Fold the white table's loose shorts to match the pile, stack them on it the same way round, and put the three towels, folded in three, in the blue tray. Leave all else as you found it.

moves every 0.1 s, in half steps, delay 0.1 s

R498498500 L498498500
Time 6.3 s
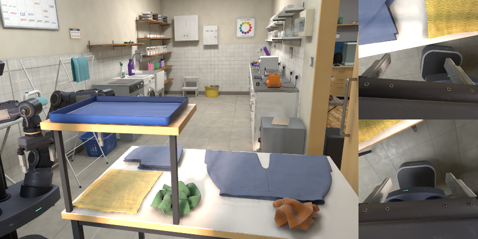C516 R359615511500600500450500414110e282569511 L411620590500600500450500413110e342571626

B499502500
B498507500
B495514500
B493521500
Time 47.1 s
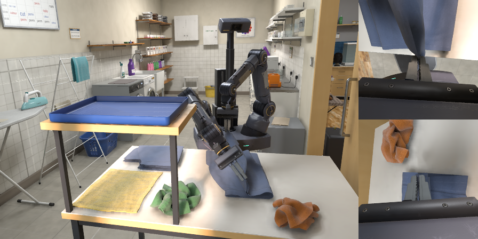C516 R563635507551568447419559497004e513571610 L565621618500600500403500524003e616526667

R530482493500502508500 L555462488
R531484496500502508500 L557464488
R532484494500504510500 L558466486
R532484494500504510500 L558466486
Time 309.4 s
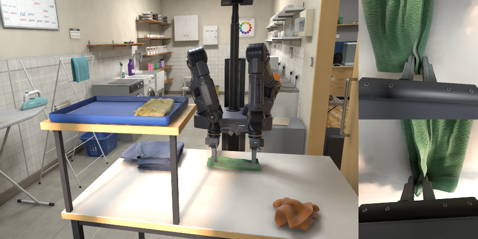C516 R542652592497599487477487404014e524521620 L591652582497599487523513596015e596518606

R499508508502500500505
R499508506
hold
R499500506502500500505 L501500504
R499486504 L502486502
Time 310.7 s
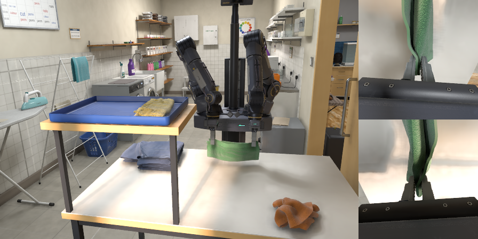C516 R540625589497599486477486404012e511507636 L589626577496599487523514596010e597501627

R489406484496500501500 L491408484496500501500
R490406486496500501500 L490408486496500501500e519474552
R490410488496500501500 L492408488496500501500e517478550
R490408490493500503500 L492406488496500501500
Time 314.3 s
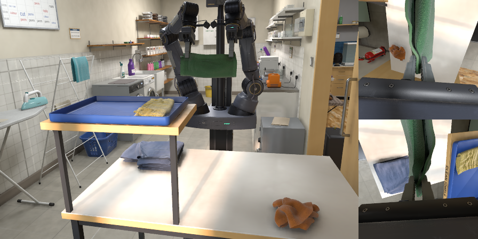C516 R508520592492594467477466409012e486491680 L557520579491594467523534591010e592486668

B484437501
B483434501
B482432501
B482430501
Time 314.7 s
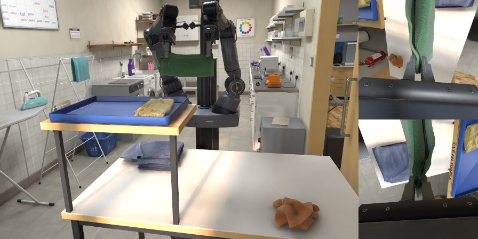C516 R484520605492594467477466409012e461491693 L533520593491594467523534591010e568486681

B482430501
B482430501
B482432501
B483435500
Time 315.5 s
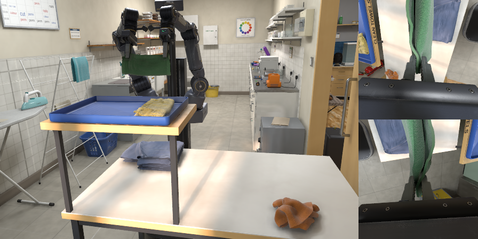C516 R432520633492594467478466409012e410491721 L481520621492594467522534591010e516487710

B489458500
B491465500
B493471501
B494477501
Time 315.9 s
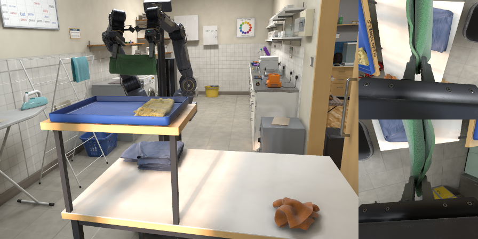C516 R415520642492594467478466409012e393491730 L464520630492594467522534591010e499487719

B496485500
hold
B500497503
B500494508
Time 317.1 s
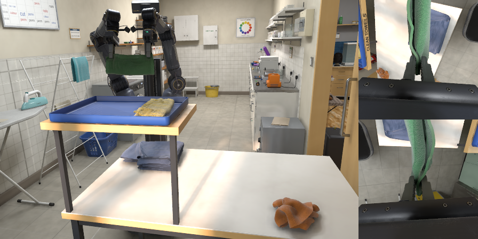C516 R411520641497594466493466406012e374491724 L462521637497594466507534594010e481487730

B502451565
R500500502500500500505 B502447570
B503445573
B504442577
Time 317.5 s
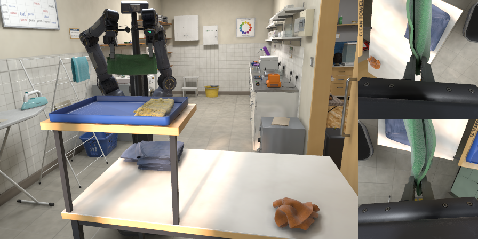C516 R414520637504594466511466407012e362491711 L464520642503594466490534593010e466487737

B504439581
B504437583
B504437583
B504436584
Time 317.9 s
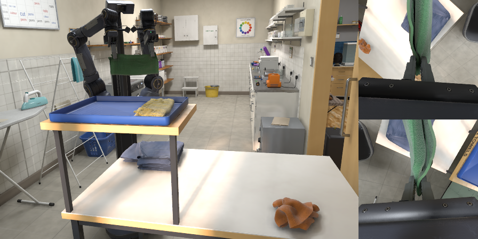C516 R418521631512594468532466412012e350491692 L465520649511594468468534588009e445487742

B504435586
B505434588
B505436586
B504437584
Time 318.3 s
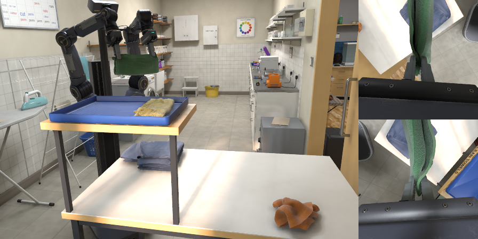C516 R424520628520594472553466423011e343491669 L465520656519594472447534577009e422487741

B504437584
B504438582
L498498502500500500505 B504441578
B503443576
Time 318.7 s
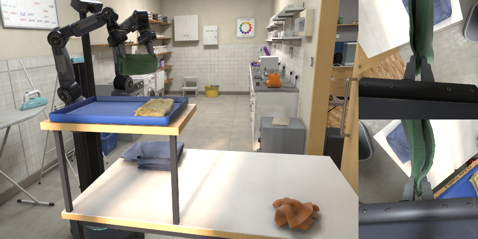C516 R430520625526594478571466438011e342491645 L463520663525594477429534562009e401487734

B503448570
B502451565
B502453562
B502457557
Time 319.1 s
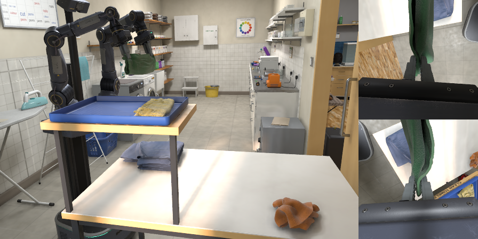C516 R436521624530594484582466454011e346491625 L461520668529594483418534546009e384487725

B501461551
L499500504 B501466545
B501471539
B501476532
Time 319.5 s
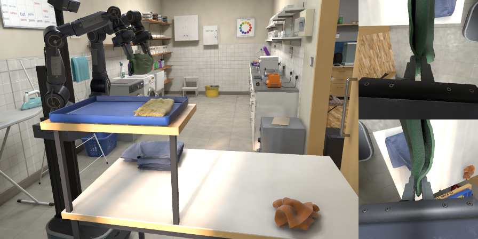C516 R441521624532594489588466468011e351491611 L458520672532594488412534532009e373487716

R499498504 B500481525
B500486519
B500491512
hold
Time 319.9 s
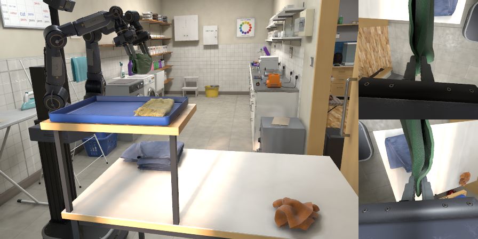C516 R443520625533594491591466475011e354491604 L456520673533594491409534525009e368486711

B500496501
B501490500
B501481500
B502473500
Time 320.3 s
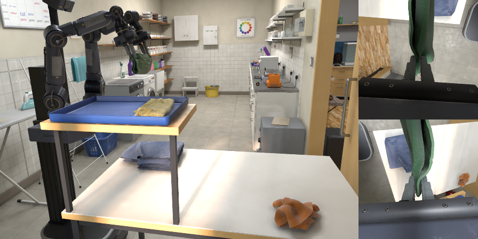C516 R443520624533594491591466476011e355491602 L456520673533594490409534524009e368486709

B502465500
B503459500
B503453500
B504447501
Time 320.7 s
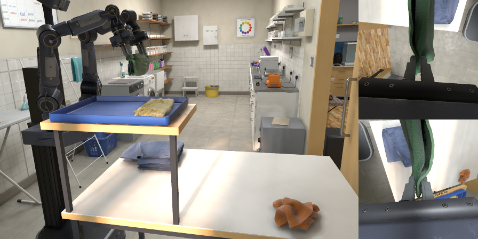C516 R440520610533594491591466476011e352491588 L453520659533594491409534524009e365486695

B504442501
B505436501
B505433500
B505431500
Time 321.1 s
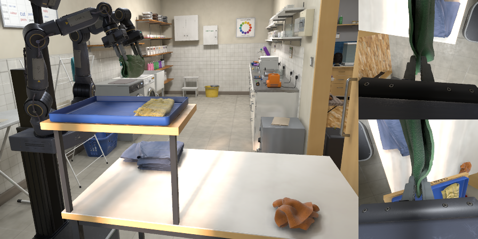C516 R436520586533594491591466476011e348491564 L449520635533594491409534524009e360486671

B505429501
B505429501
B505426501
B505428500
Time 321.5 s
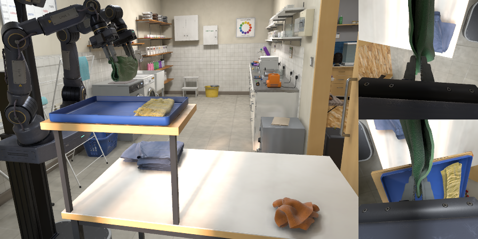C516 R431520557533594492591466476011e342491534 L443520605533594491409534524009e355486641

B505430500
B505431501
B504436501
B504440501
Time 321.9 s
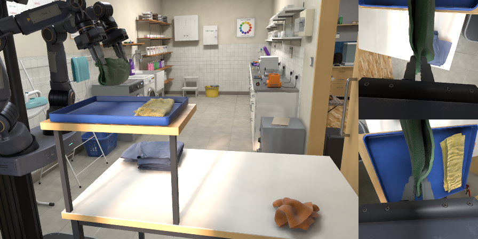C516 R425520526533594492591466476011e337491504 L438520575533594491409534524009e349486611

B504445500
B504450500
B503457500
B503463501
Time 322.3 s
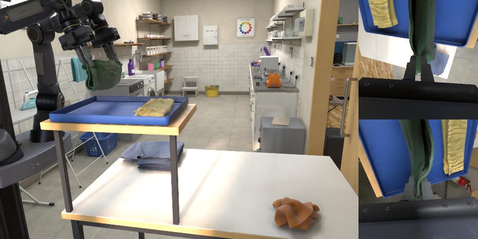C516 R421520502533594492591466476011e333491481 L433520551533594491409534524009e345486587

B502470501
B501477500
B501485500
B501493500
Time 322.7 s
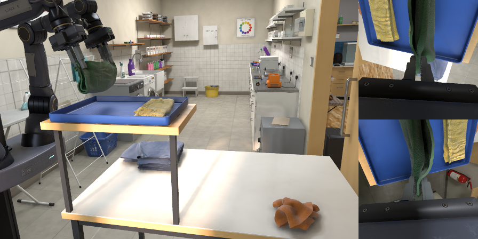C516 R419521489533594492591466477011e330491467 L431520538533594491409534524009e342486574

hold
hold
hold
hold
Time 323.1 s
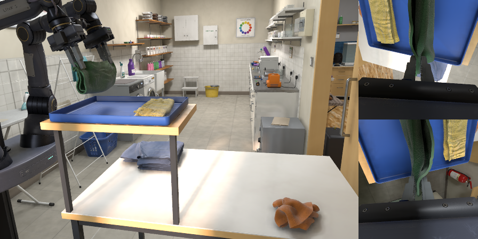C516 R418520488533594492591466477011e330491466 L431521537533594491409534523009e342486572

hold
hold
hold
L498498502500500500500
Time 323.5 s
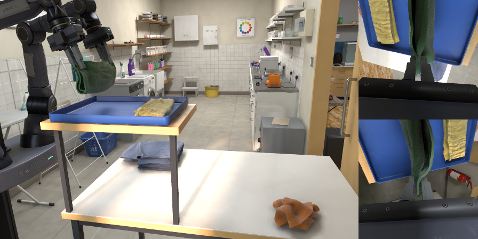C516 R418520488533594492591466477011e330491466 L431520537533594491409534524009e342486572

hold
R506500499498500498500 L506502499499500496500
R516504499498498491500 L516506499498498491500
R533510496495498485500 L533510496497498485500
R546512492494498480500 L546512492494498478500
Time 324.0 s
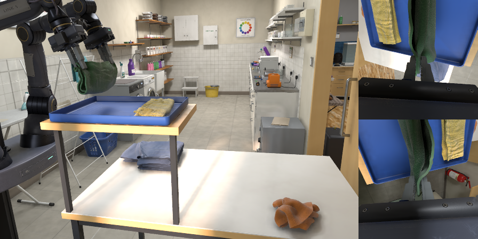C516 R420521488535593491590463477011e330491466 L433521536535593490410537524009e342486572

R557516490494498477500 L554514492492498476500
R559516491493498474500 L558516493493498474500
R557516490493500474500 L559518491493498472500
R556518492493500474500 L555520490493498472500e501504484
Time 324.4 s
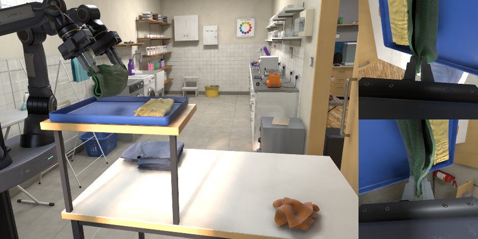C516 R432525486549586488584449480011e332492465 L444525535549586487417551521009e343487571

R548528493494498478500 L546528492496498479500e506504481
R540538493497498485500 L540538495496500487500e512506482
R530546493498500491500 L529546495497500493500
R519552495 L517550497
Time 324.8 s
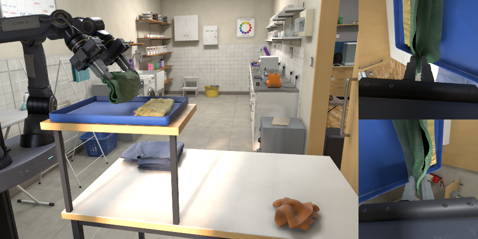C516 R443531484561578485576437482011e334492465 L455531533561578485425563518009e345488568

R504554501501500504500 L502554498501500504500
R491554504504500513500 L489554504504500513500
R478550506505500519500 L478550506505500519500
R470550507505500525500 L470548509507500526500
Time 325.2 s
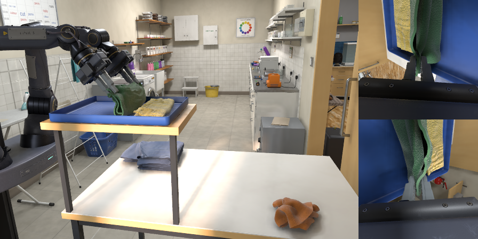C516 R445542484559580486578440482011e337494465 L457543532559580486422560519009e348489566

R468542508509500528500 L468542508509500530500
R470532509509500530500 L470532509509500530500
R474526507507500530500 L474526507507500530500
R474526507507500530500 L474524507507500530500
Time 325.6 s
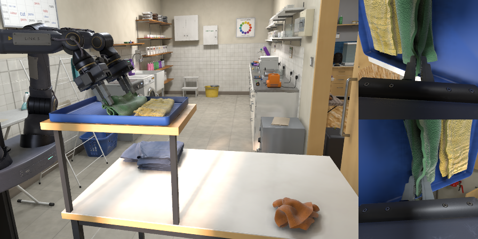C516 R439552485542590490588456479011e341495464 L451552534542590490412543521009e352490564

R478522506505500525500 L478520506506500523500
R481514505505500519500 L482514507505500517500e517510485
R487506504504500511500 L487508504502500511500
hold
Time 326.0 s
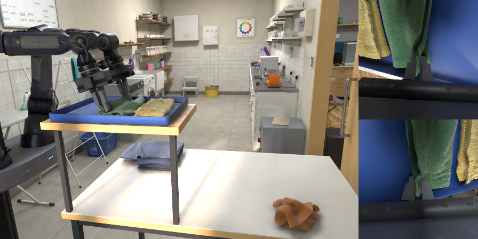C516 R435556486525597494594474478011e346498464 L447556535525597494406526523008e357492562

R498500502 L498500502500500502505
hold
hold
R498498500500500502500
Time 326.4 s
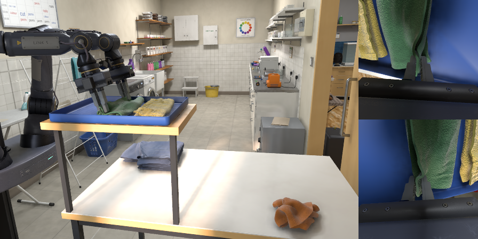C516 R435557486524597495594476478011e346498464 L446557535523597494406524523008e358492562

hold
hold
hold
hold
R498504502501500504500 L498504502502500502500
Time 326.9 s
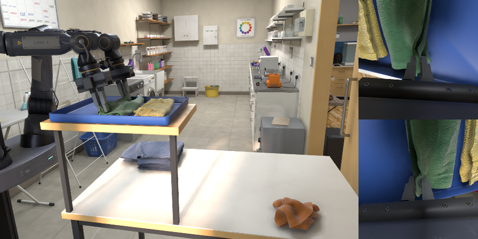C516 R435557486523597495594476478011e347498464 L446557535523597494406524523008e358492562

R498508502500502508500 L498508502503500507500
R498510502502502511500 L498510502504500511500
R498508502502500509500 L498510502502500511500
L498508502
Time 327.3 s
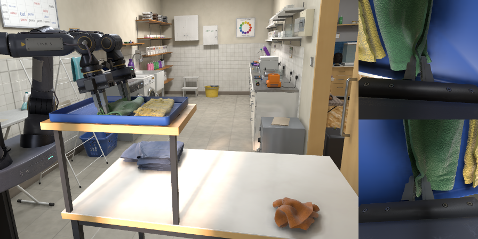C516 R435558486518598495595481477011e349499465 L446558535518598495405519523008e360494560

L498506502502500502500
R498504500500500502500
L498506502
hold
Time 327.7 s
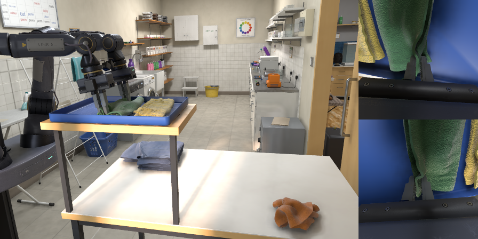C516 R435558486517598496596482477011e350500465 L446558535517598495404518523008e361494560

R496502501500500500510 L495506503500500500513
R491504502 L491506504
R487504504500500502520 L487506506502500502523
R485502503 L485506505
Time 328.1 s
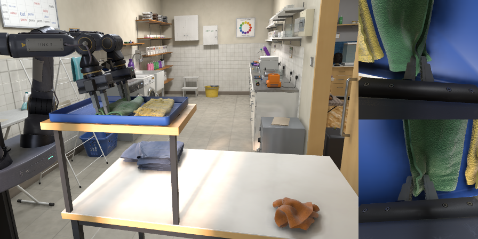C516 R434559487517598496596482477028e349499465 L446558535518598495405518523008e360494561

R485500503500500500510 L485506505502500500533
R485498503 L485502503
R487498504500500500510 L485498503500500500515
R487500504 L487498504
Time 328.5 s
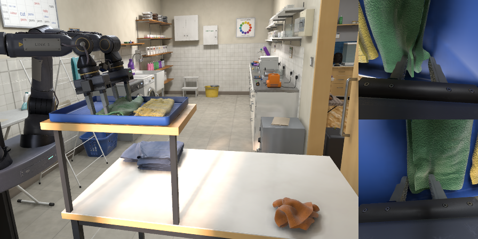C516 R431559487517598496596482477048e347498464 L443559536517598496404518524048e358493561

R489500504 L489500504
hold
hold
hold
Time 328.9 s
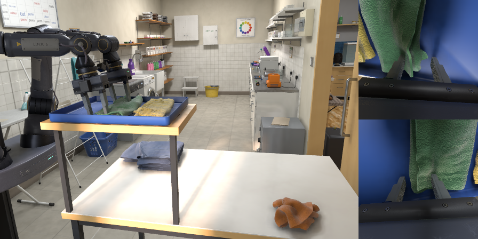C516 R430559487517598496596483477051e346498464 L441559536517598496404517523051e357492562

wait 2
R496490501500500498500 L496490501498500498500
R495480503501500496500 L495480503
R493472503499500496500 L493472503499500496500
R495470503497500493492 L496470501499500494491
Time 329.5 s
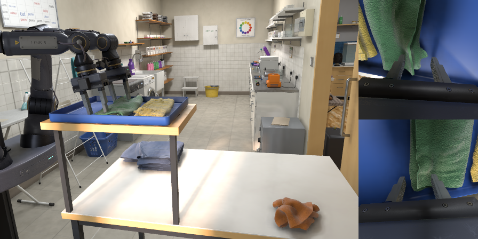C516 R429557487518598496595481477051e345497464 L441557536518598495405519523051e356491563

R500468502498500491500 L498468502498500491500
R500468500498500491484 L500468500498500491484e485496503
R502468500498500491500 L502468500498500491500
R502468500498500489495 L502468500498500489479
